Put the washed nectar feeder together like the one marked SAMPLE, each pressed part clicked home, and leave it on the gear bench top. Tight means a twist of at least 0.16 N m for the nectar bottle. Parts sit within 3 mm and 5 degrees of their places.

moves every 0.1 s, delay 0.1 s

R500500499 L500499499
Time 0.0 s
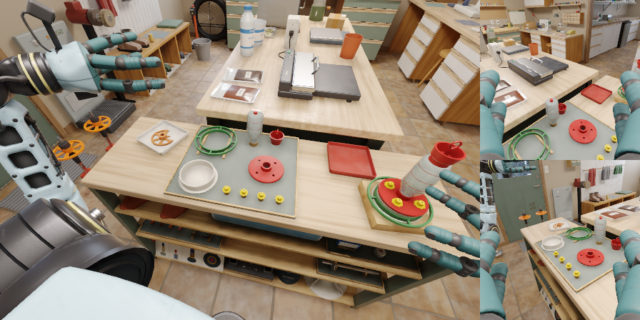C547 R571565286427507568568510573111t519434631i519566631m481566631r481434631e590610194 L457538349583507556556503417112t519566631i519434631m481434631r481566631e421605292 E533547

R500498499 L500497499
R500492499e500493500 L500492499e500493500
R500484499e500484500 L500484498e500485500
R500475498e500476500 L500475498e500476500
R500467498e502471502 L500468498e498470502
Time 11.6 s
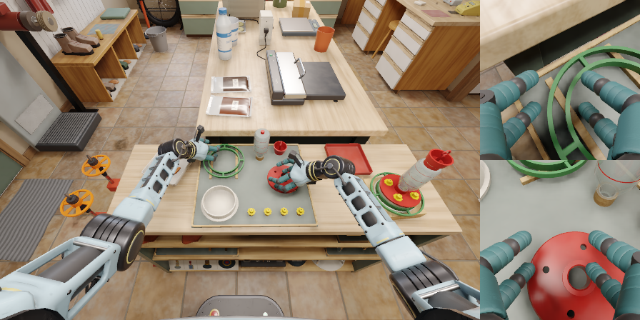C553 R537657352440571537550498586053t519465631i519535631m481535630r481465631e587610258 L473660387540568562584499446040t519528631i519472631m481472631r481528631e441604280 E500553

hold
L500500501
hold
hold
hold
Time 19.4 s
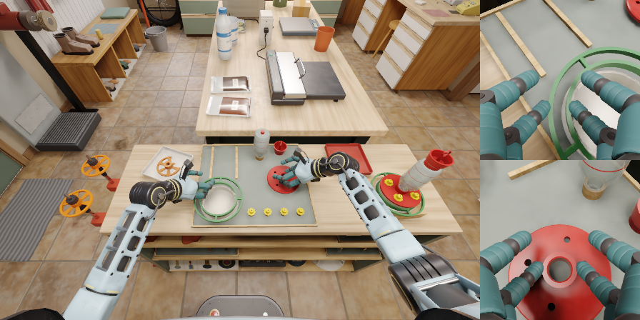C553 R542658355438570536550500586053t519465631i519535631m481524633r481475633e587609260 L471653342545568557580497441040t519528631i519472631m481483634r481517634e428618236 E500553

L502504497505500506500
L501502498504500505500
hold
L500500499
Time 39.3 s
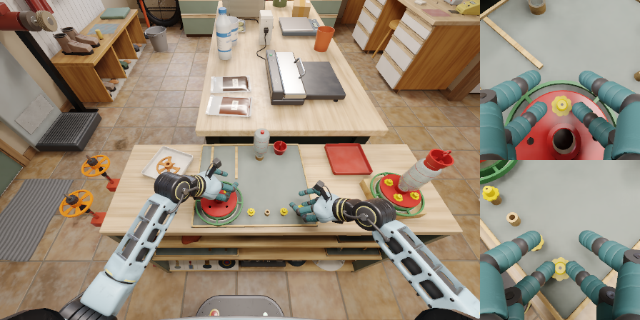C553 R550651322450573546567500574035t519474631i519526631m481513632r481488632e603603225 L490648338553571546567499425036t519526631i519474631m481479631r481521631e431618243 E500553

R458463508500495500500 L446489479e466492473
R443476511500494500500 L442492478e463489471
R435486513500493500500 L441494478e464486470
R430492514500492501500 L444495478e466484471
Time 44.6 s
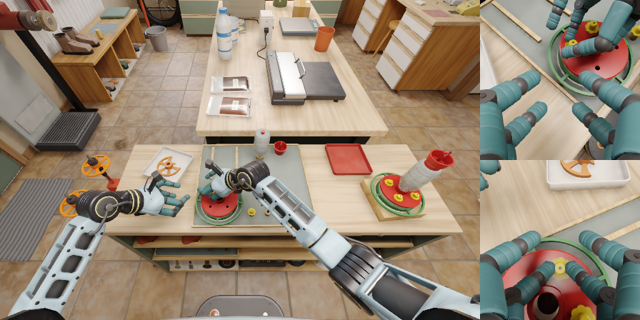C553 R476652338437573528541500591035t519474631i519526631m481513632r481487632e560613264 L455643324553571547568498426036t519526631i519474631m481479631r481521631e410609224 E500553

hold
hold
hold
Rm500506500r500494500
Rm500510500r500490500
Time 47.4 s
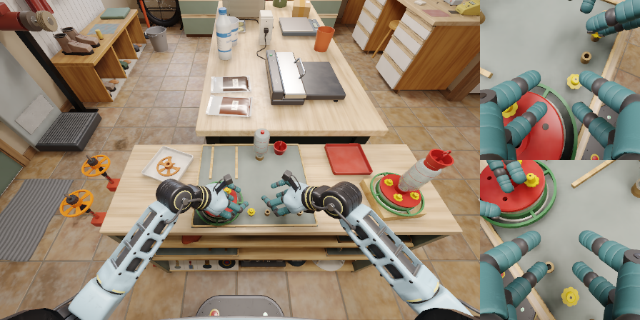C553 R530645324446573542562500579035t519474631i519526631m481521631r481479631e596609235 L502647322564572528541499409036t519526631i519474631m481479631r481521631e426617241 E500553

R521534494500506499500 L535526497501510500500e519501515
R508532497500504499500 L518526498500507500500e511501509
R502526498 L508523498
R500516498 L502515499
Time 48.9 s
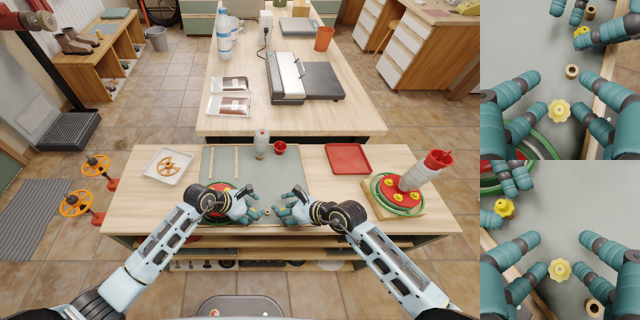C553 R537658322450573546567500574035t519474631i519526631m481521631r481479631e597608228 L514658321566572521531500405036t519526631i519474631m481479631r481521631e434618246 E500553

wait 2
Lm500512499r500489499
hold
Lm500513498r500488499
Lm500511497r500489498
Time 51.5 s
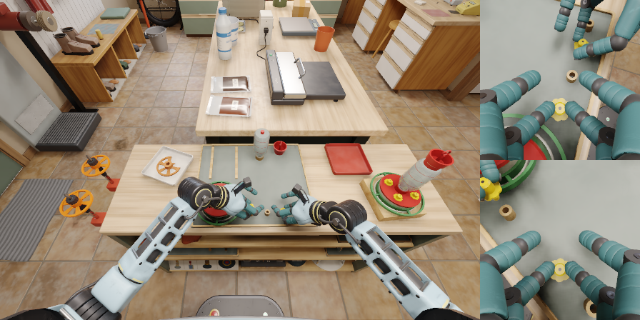C553 R537658322450573546567500574035t519474631i519526631m481512632r481487632e597608229 L511648321566572523533500406036t519526631i519474631m481488632r481513633e432617247 E500553

L441483503500482500500e474497473
R499500499 L435492504500480500500e473495468
L434499504500479500500e475494467
L439505504500479500500e480493468
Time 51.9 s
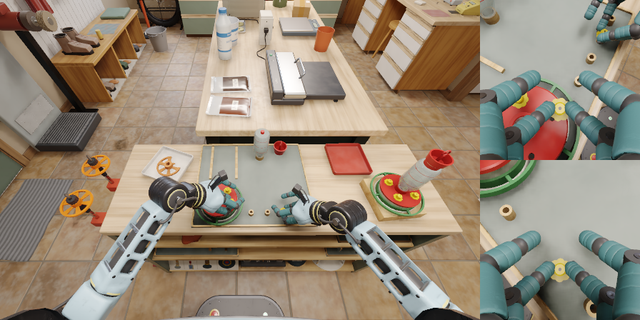C553 R537658322450573546567500574035t519474631i519526631m481512632r481487632e597608229 L494642323561572535550500413036t519526631i519474631m481488632r481513633e425617239 E500553

L454512503500482500500e489495472
L470517502500486500500e497498478
L484515500500491500500
L493510499
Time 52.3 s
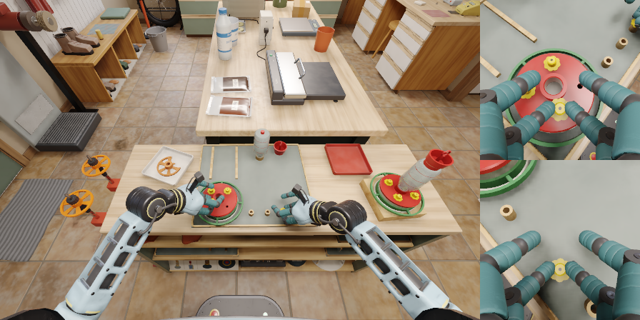C553 R537658323450573546567500574035t519474631i519526631m481512632r481487632e598608229 L480646325554571545565499424036t519526631i519474631m481488632r481513633e421615231 E500553

hold
L499502499500499501500
hold
hold
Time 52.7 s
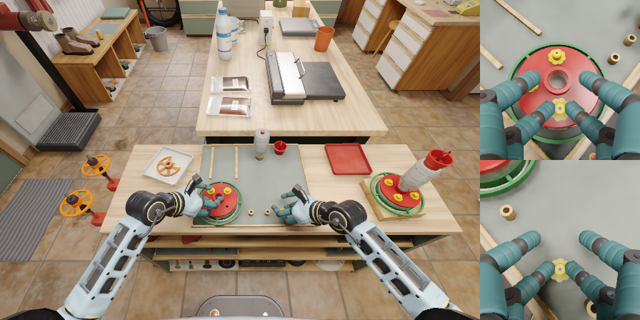C553 R537658323450573546567500574035t519474631i519526631m481512632r481487632e597608229 L479647325552572547567499426036t519526631i519474631m481488632r481513633e421615229 E500553

hold
L500502500500500499500
L499506500
L499509500499500499500
L499512499
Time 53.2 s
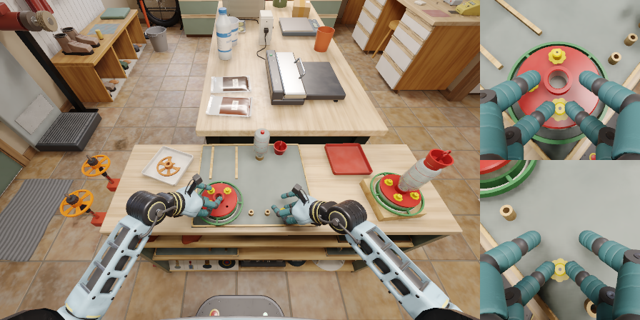C553 R537658323450573546567500574035t519474631i519526631m481512632r481487632e597608229 L479648325552572546567499426036t519526631i519474631m481488632r481513633e421615229 E500553

L500513499
L500513499
L500513499
L500512499
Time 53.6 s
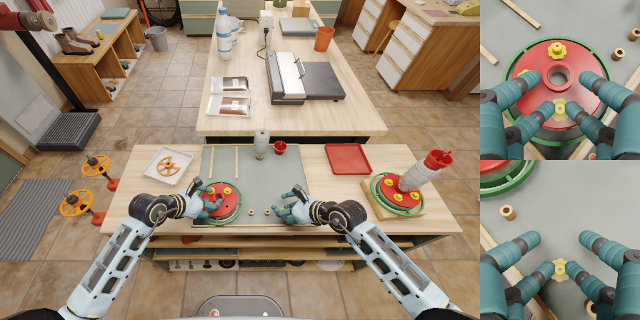C553 R537658323450573546567500574035t519474631i519526631m481512632r481487632e597608229 L479652325553572546567498426036t519526631i519474631m481488632r481513633e421615229 E500553

L500512499500500500500
hold
L500506500
L500502500
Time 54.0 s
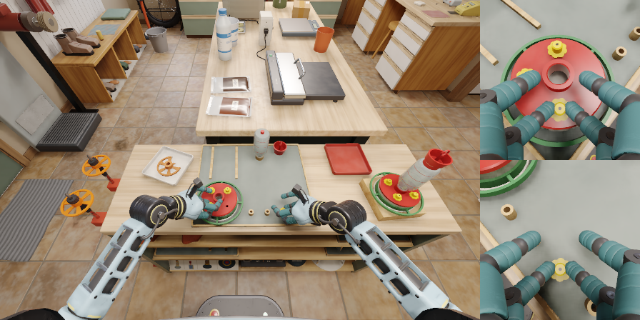C553 R537658323450573546567499574035t519474631i519526631m481513632r481488632e597608230 L479653326553571547567499426036t519526631i519474631m481488632r481512632e421615230 E500553

L500497500
L500494500
L500494500
hold
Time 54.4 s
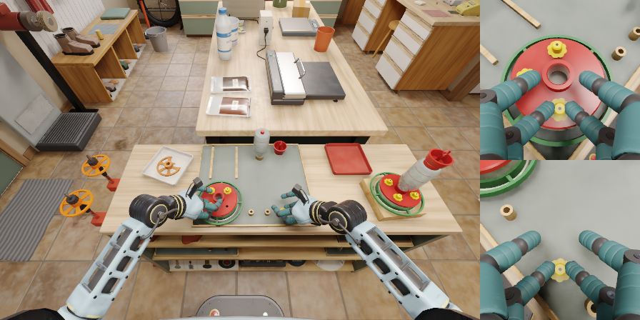C553 R537658322450573546567500574035t519474631i519526631m481512632r481487632e597608229 L479652325552572546567498426036t519526631i519474631m481488632r481513633e421615229 E500553

hold
hold
hold
hold
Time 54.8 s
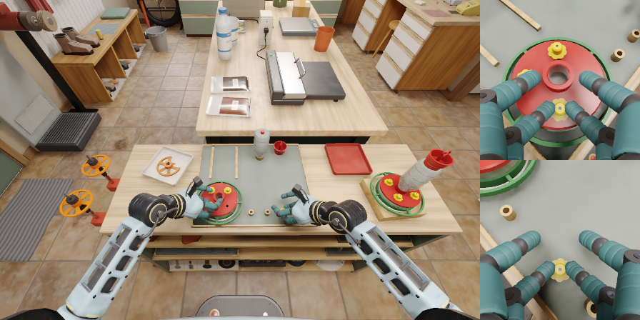C553 R537658322450573546567500574035t519474631i519526631m481512632r481487632e597608229 L479651325553571546567498426036t519526631i519474631m481488632r481513633e421615229 E500553

L499501498
L499503498e503501498
hold
L500502499
hold
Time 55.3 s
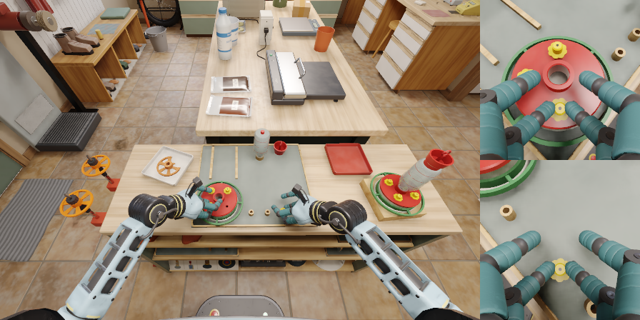C553 R537658323450573546567500574035t519474631i519526631m481512632r481487632e597608229 L479652325553571546567498426036t519526631i519474631m481488632r481513633e421615228 E500553

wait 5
L501500499
hold
hold
hold
Lt500510500i500491500m500494500r500506500
Lt500516500i500485500m500490500r500510500
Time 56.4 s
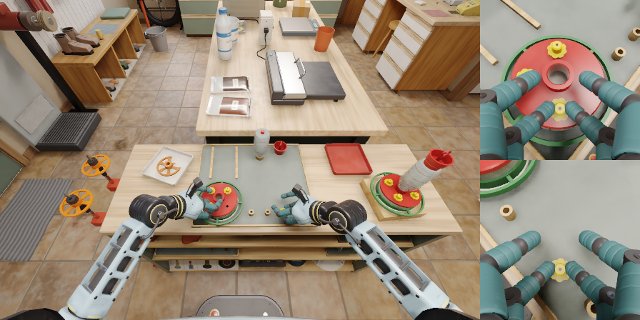C553 R537658323450573546567500574035t519474631i519526631m481512632r481487632e597608229 L479652325553571546567498426036t519526631i519474631m481488632r481513633e421615229 E500553

Lm500491499r500509499
Lm500492499r500509499
Lm500497499r500503499
Lm500500499r500500499
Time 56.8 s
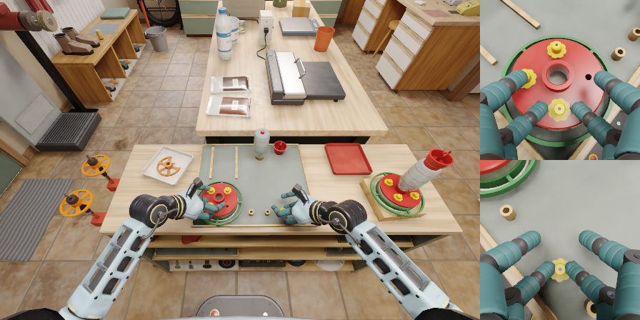C553 R537658323450573546567500574035t519474631i519526631m481512632r481487632e597608229 L479652325553571546567498426065t519541631i519460631m481479632r481522632e421615229 E500553

hold
Lr500498500
Lm500501500
Lr500499500
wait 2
R500491499 L498490499
R498482499 L493481499
R487473500500499500500 L478477499
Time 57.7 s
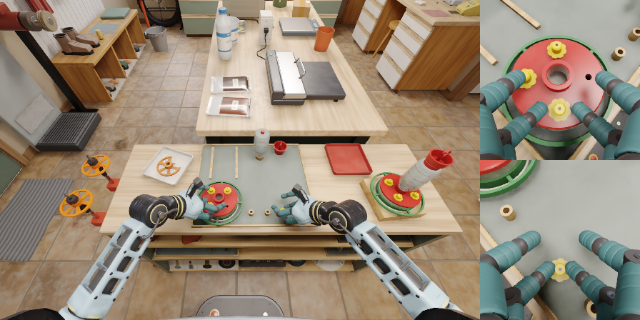C553 R537657322450573546567500574035t519474631i519526631m481512632r481487632e598608229 L479652325553571546567498426066t519541631i519459631m481479631r481521631e421615228 E500553

R473470500500497500500 L461478498e477490495
R457474501500495500500 L448483498500499500500
R446480502500494500500e472516521 L443487499
R439486502500493500500e466517524 L450491499
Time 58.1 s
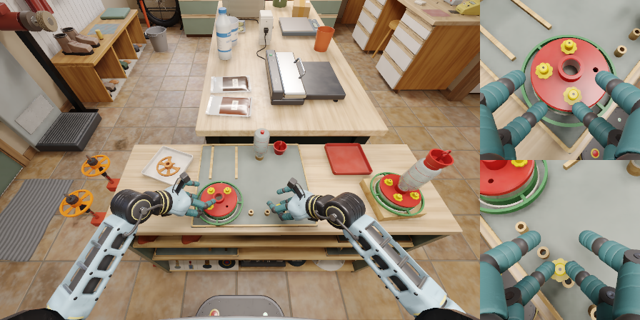C553 R531649323449574545565500576035t519474631i519526631m481512632r481487632e596609231 L469645325552572546567498426066t519542631i519459631m481479631r481521631e415613227 E500553

R436490502500492501500e462517525 L461494499
R435492501500492501500e460514526 L476496499
R435493501500492501500e459512527
R437494501501492500500e460509526
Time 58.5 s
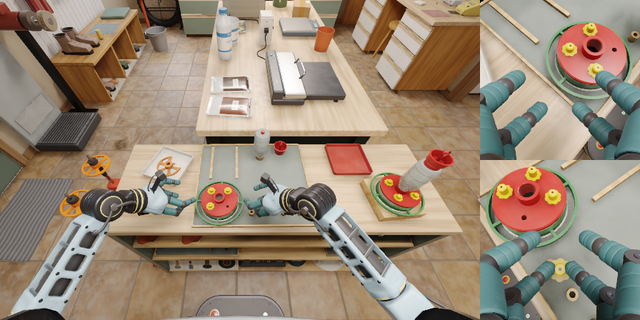C553 R512646324445574540560500580035t519474631i519526631m481512632r481487632e585615239 L456643325552571547568498427066t519542631i519459631m481479631r481521631e409609225 E500553

R442497501501492500500e463506524
R456503500501493500500
R471507500500495500500
R485508499500497501500
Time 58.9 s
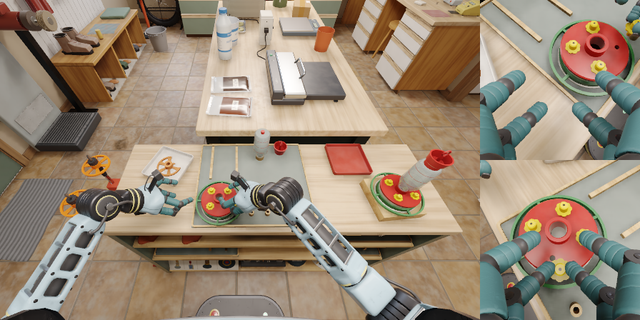C553 R494645324443574536553500585035t519474631i519526631m481512632r481487632e574617246 L455643324552572547568498427066t519542631i519459631m481479631r481521631e408608225 E500553

hold
hold
hold
hold
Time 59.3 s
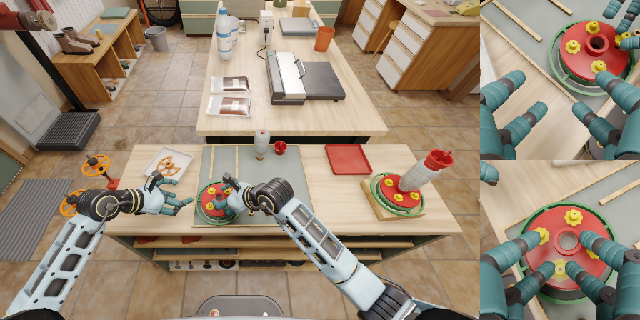C553 R489647324441573534550500586035t519474631i519526631m481512632r481487632e571617248 L455643324552572547568498427066t519542631i519459631m481479631r481521631e408608225 E500553

L500500499
hold
hold
R502499499
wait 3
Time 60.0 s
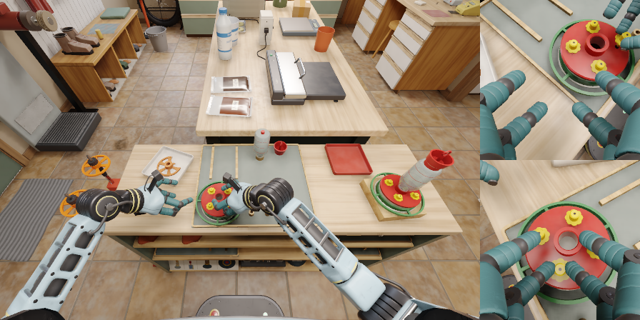C553 R490647324441573534550500586035t519474631i519526631m481512632r481487632e572617248 L455643324552572547568498427066t519542631i519459631m481479631r481521631e408608225 E500553

R501500499
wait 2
R501503499500500499500
R501506499501500499500
R501510499
R500512499
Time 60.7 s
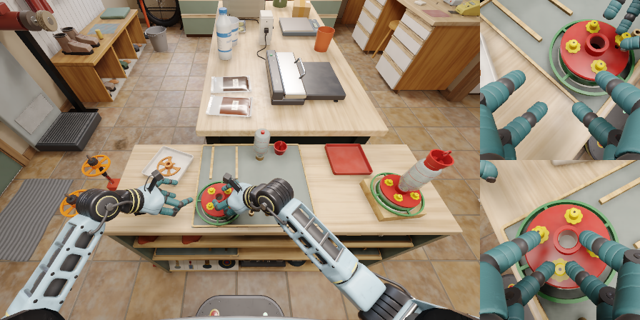C553 R490648324442573534550500586035t519474631i519526631m481512632r481487632e572617248 L455643324552572547568498427066t519542631i519459631m481479631r481521631e408608225 E500553

R501513499
R501513499
R501513499
R501513499
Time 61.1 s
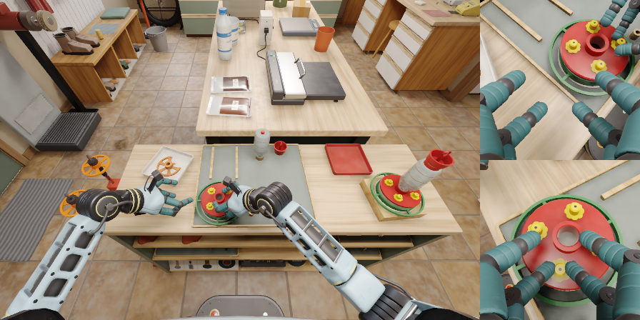C553 R490652324442573535550499586035t519474631i519526631m481512632r481487632e572617247 L455643324552572547568498427066t519542631i519459631m481479631r481521631e408608225 E500553

R501513499
hold
R501508500
R501503500
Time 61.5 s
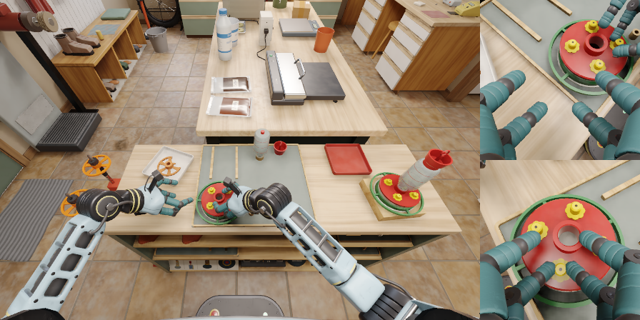C553 R490653325441573536550498586035t519474631i519526631m481513632r481488632e572617248 L455643325552571547568499427066t519542631i519459631m481479631r481521631e408609226 E500553

R501499500e497501499
R501496500
R501495499
R501496499500500500500
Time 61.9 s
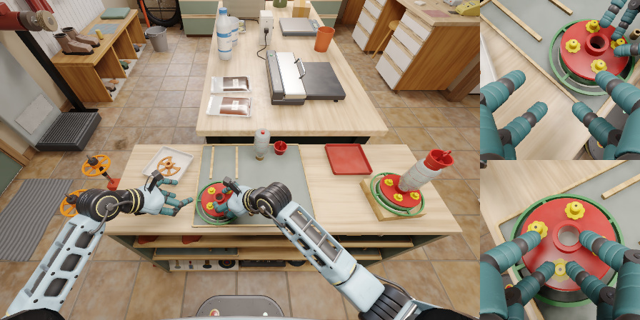C553 R490652324442574535550499586035t519474631i519526631m481512632r481488632e572617247 L455643325552572547568498427066t519542631i519459631m481479631r481521631e408608225 E500553

hold
hold
hold
hold
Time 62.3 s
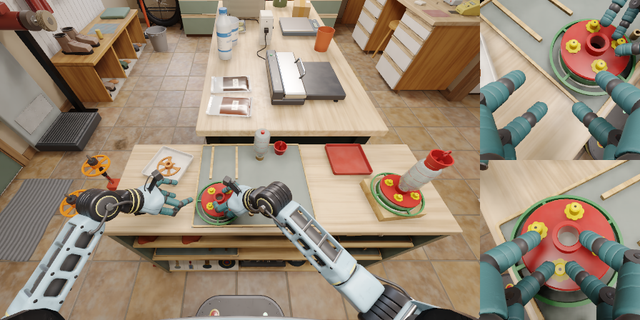C553 R490651324442574535550499586035t519474631i519526631m481512632r481487632e571617247 L455643324552572547568498427066t519542631i519459631m481479631r481521631e408608225 E500553

R501500499
R501501499
hold
hold
hold
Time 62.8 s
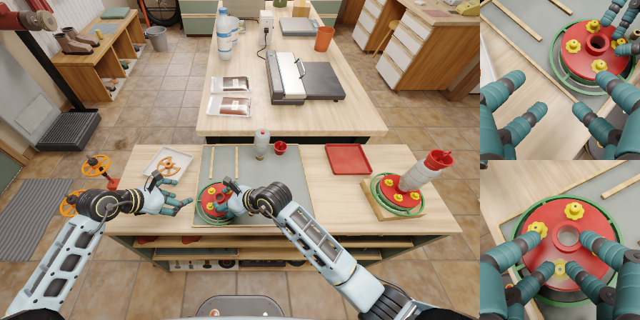C553 R490652324442574535550499586035t519474631i519526631m481512632r481487632e572617247 L455643324552572547568498427066t519542631i519459631m481479631r481521631e408608225 E500553

Rm500506500r500494500
Rm500510500r500490500
Rm500509499r500491499
Rm500509499r500492499
Rm500503499r500498499
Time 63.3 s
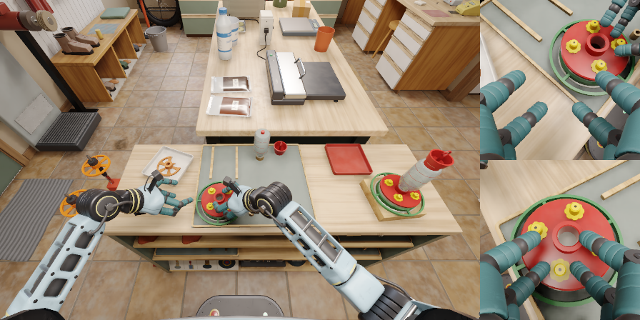C553 R490652324442574535550499586035t519474631i519526631m481520632r481480632e572617247 L455643324552572547568498427066t519542631i519459631m481479631r481521631e408608225 E500553

Rm500500499
Rm500498500r500502500
hold
Rm500499500r500501500
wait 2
R501489499t500490500i500510500m500515500r500485500
R501477499t500479500i500521500m500526500r500474500 L502499499
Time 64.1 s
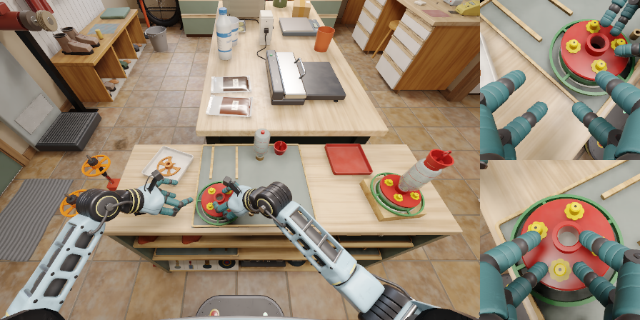C553 R490652324442574535550499586036t519474631i519526631m481522631r481478631e572617247 L455643324552572547568498427066t519542631i519459631m481479631r481521631e408608225 E500553

R501461499 L509501498503500498500
R501451500e497498511 L518503497505499495500
R502444503r500494499e494498515 L531506496509498492500
R505442508500501500500 L542509495512498489500
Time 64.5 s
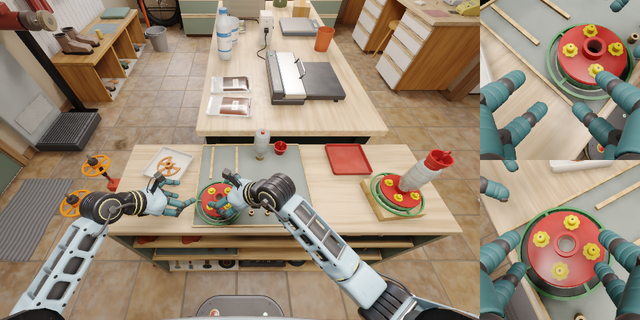C553 R490640324442574535550499586075t519454631i519545631m481546631r481454632e572617249 L458643324554569549568499427066t519542631i519459631m481479631r481521631e409609224 E500553

R511446519500503500500 L548511495514497487500
R517453532500505500500 L549512495514497487500
R525466545500507500500e496489533 L540513495512497488500e524505485
R529479554500509500500e496488532 L529513496510498491500
